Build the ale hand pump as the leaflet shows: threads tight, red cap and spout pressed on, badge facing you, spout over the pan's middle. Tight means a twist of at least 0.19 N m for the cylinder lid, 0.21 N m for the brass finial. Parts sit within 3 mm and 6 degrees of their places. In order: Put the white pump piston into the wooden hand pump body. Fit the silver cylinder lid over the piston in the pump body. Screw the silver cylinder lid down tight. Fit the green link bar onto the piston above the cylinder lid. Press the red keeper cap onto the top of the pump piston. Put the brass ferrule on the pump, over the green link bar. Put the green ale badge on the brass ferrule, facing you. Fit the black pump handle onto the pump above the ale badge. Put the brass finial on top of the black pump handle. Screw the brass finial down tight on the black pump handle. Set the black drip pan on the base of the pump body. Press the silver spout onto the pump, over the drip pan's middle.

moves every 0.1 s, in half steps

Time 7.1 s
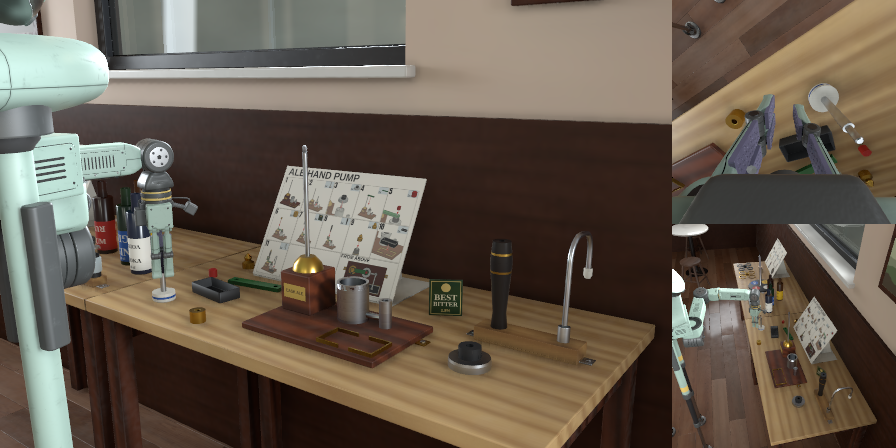C513 R402605610500600500463500593019e334545551

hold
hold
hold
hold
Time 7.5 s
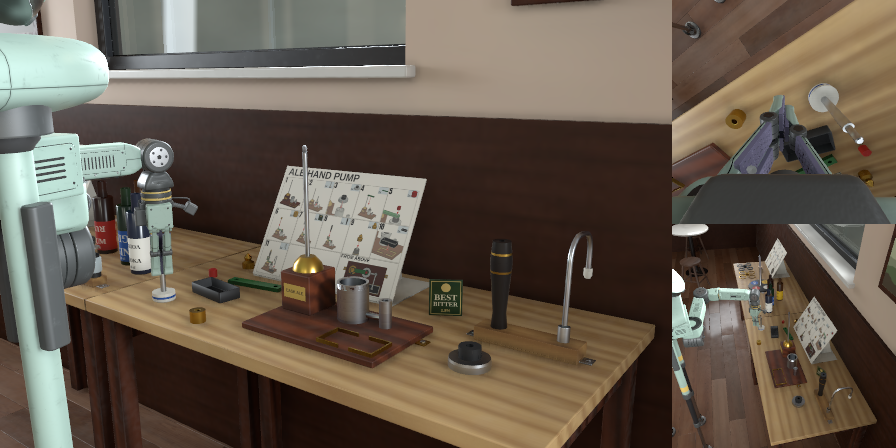C513 R402605610500600500463500593000e334545551

hold
R500492500500500500540
R500482500500500500540
R500468500500500500540
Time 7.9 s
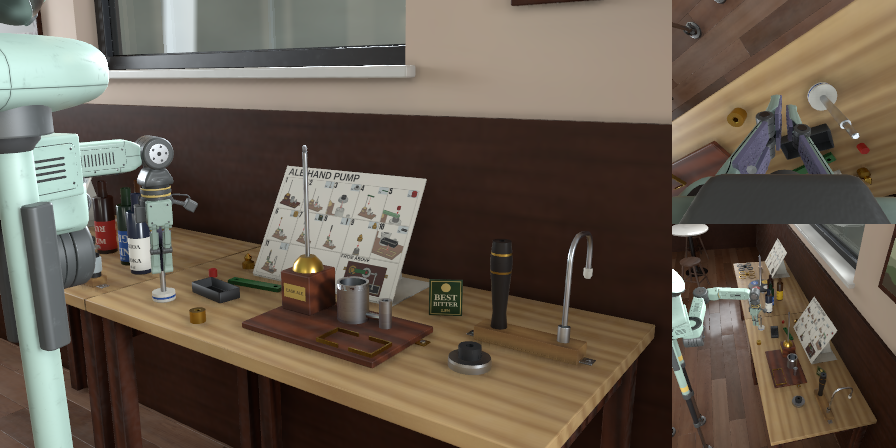C513 R402602610500600500463500593009e334545551

R500454502500500500539
R497438506
R497432510
R496436522
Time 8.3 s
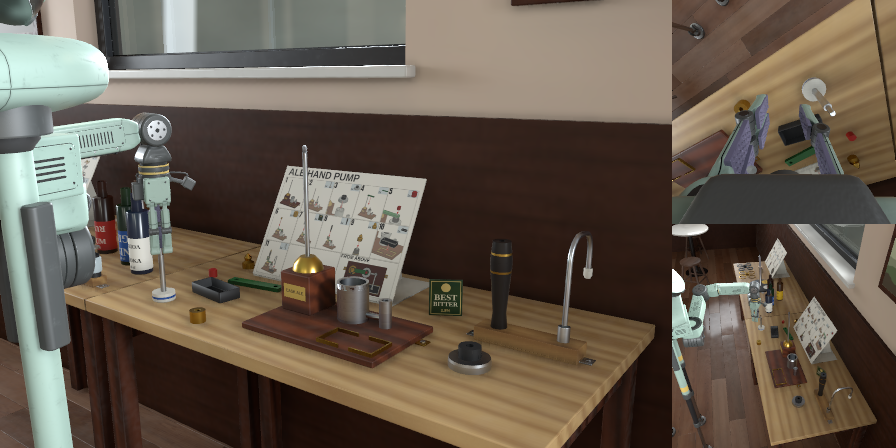C513 R401589612500600500463500593044e336539550

R493444534
R490460543
R488476549
R488492551
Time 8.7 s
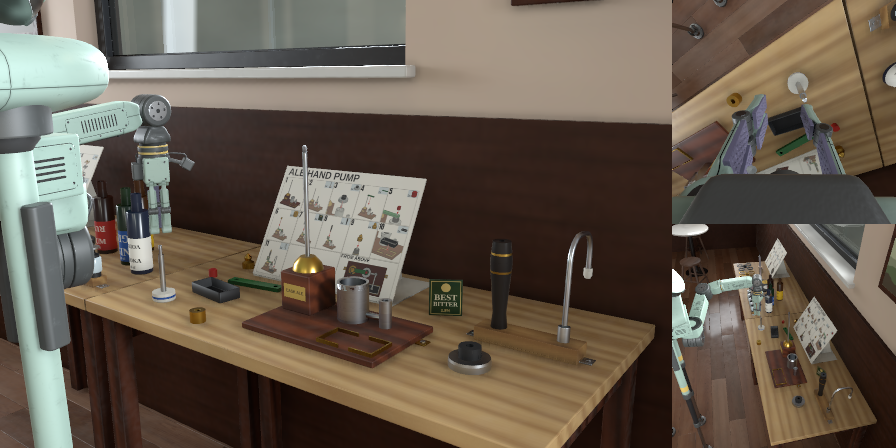C513 R399581622500600500463500593044e341536553

R488502547
R491506533
R496504522
R497502512
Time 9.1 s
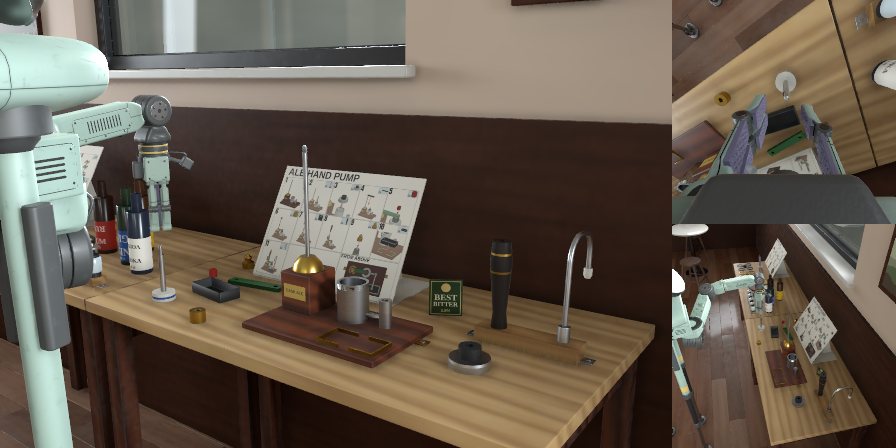C513 R398582628500600500463500593044e344536557

hold
hold
hold
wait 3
R500506500
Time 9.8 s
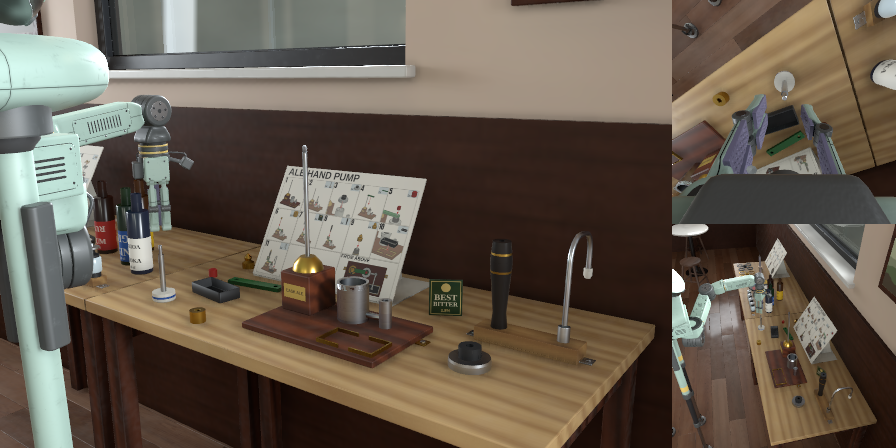C513 R398582628500600500463500593044e345536557

R500514500
R500526500
R500534502
R500540502
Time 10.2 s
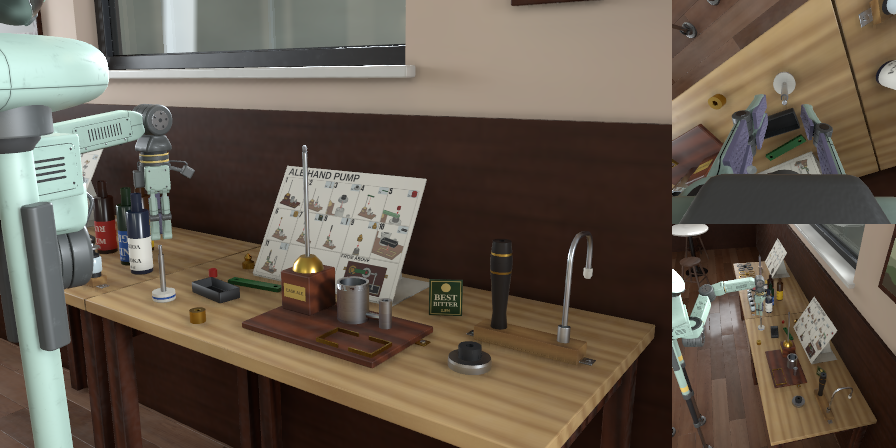C513 R398588628500600500463500593044e344539557

R498544502
R498544500
R500540500
R500538500
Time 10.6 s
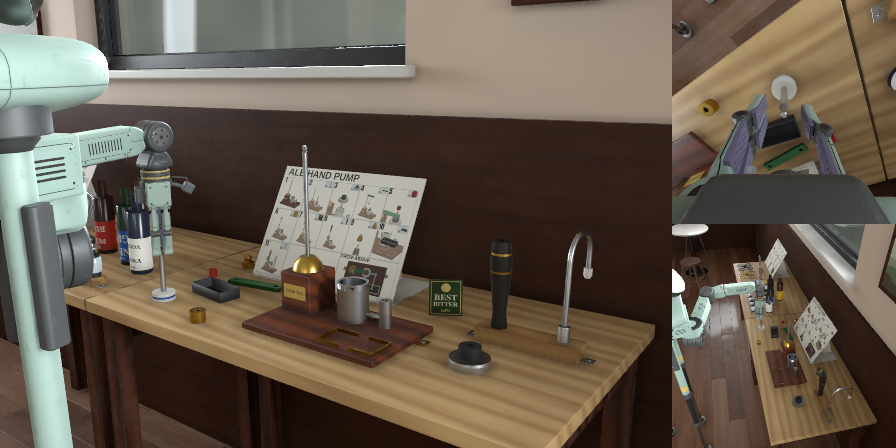C513 R397597628500600500463500593044e342543557

R500536500
R500530500
R500524500
R500518500
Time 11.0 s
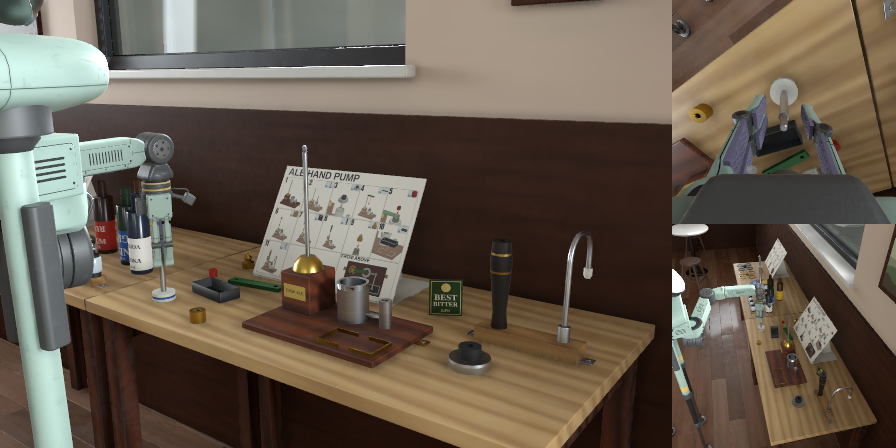C513 R397603628500600500463500593044e342546558

R500512500
R500506500
hold
hold
R500500500500500500460
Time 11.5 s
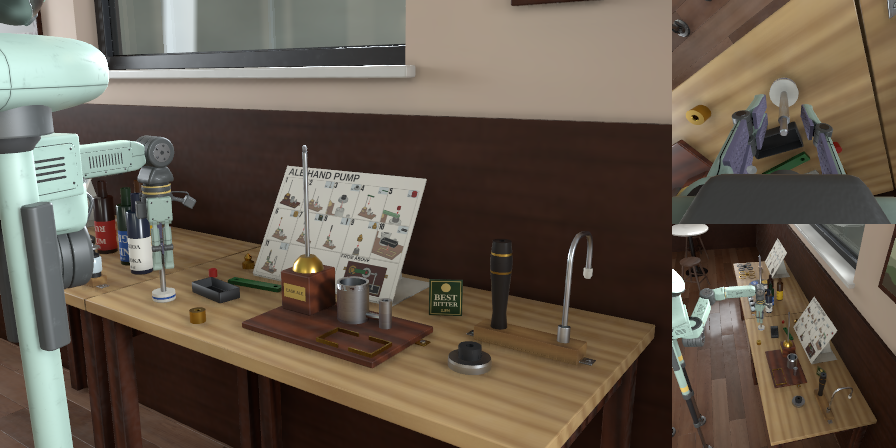C513 R397605628500600500463500593044e342547558

R500500500500500500460
R500500500500500500460
R500500500500500500461
hold
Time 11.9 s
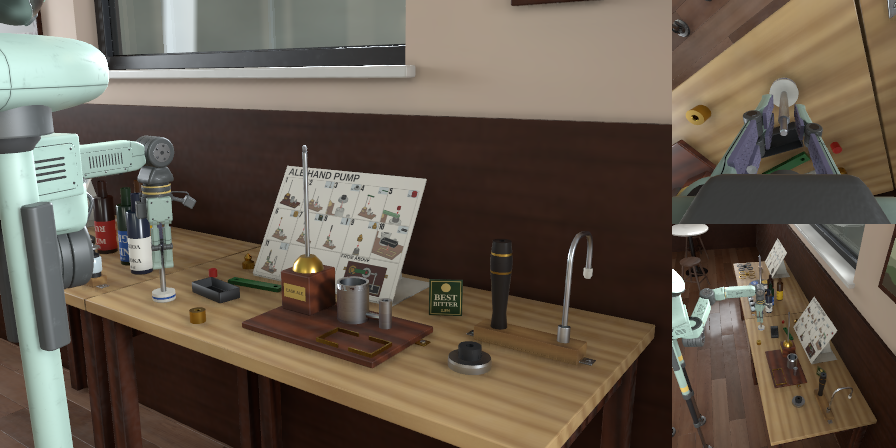C513 R397605628500600500463500593022e342547558

hold
hold
hold
hold
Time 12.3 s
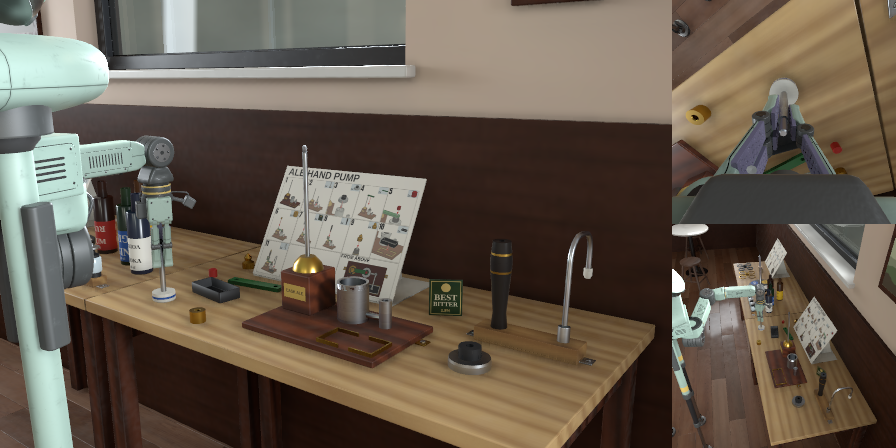C513 R397605628500600500463500593012e342547558

hold
hold
hold
R500494500
R500486500
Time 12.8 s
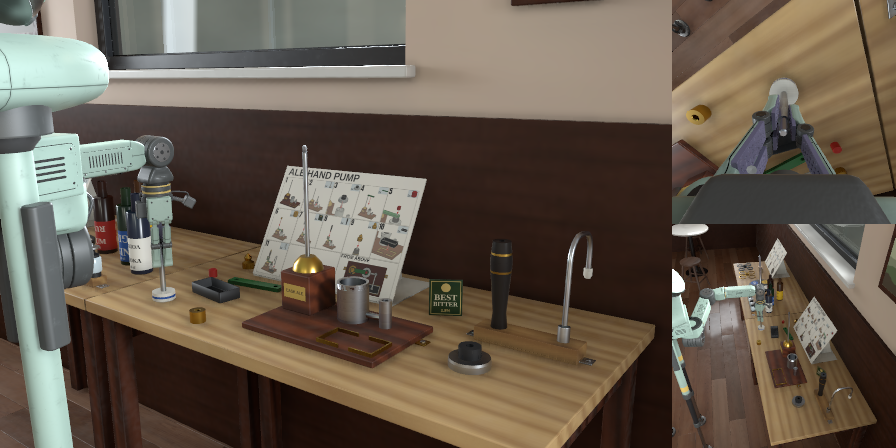C513 R397604629500600500463500593011e342547558

R500474500
R500466500
R500454500
R500446500
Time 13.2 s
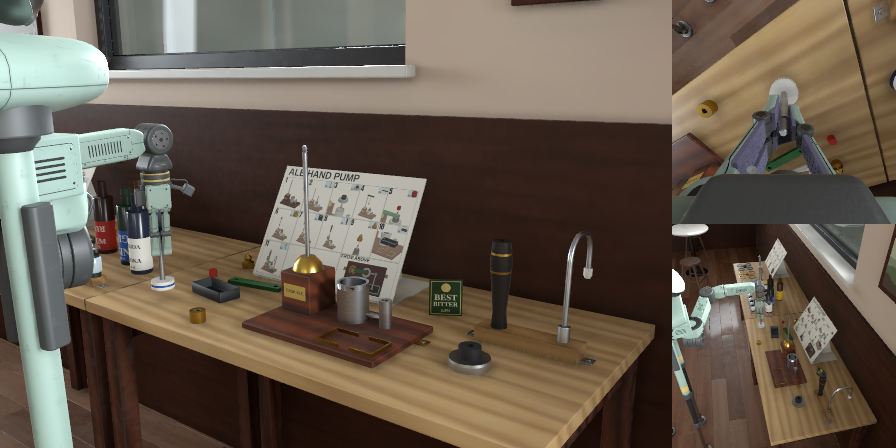C513 R397596628500600500463500593011e342544557

R500440500
R502440498
R506438495500498500500
R513440489500494500500
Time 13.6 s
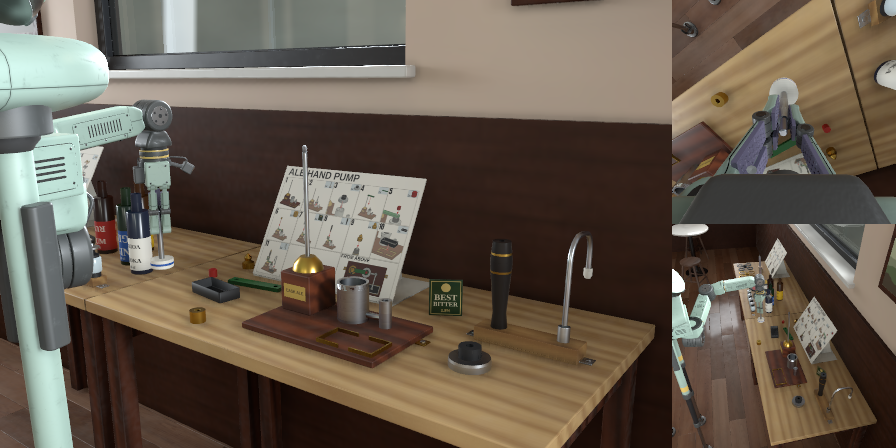C513 R398583628500600500462500593011e344537557

R526440478500488500500
R539442465500482500500
R554444453500476500500
R565444443500472500500
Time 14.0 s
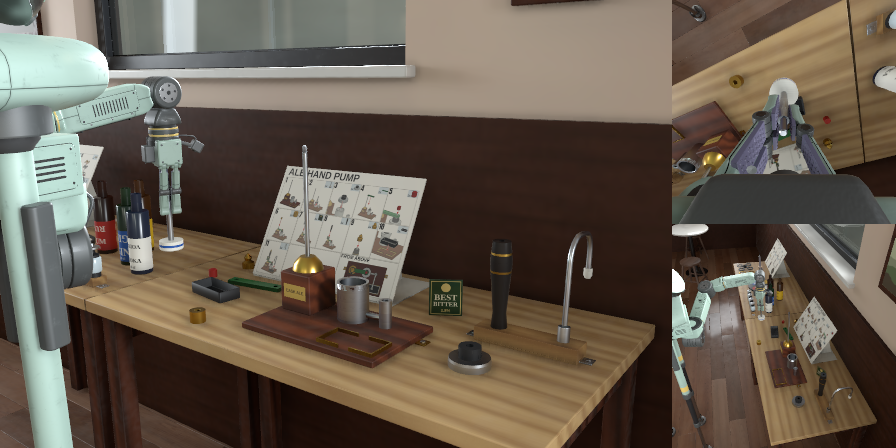C513 R408571620500600500449500586011e347530555

R574444436500468500500
R574444434498466500500
R574444434498466500500
R576444432500466500500e534478507
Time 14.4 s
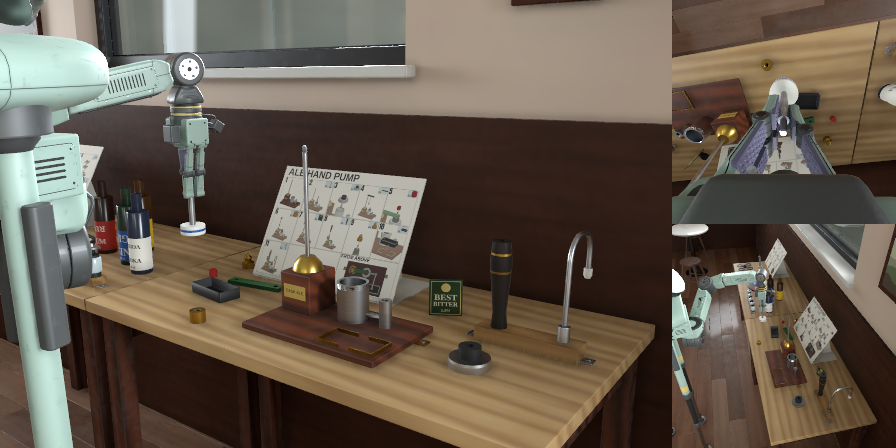C513 R423559606499600500430499571011e352520554

R576444434500466500500e537482509
R576446434498464498500e543484512
R576446436498464498500e547480510
R577452440500466500500e551476508
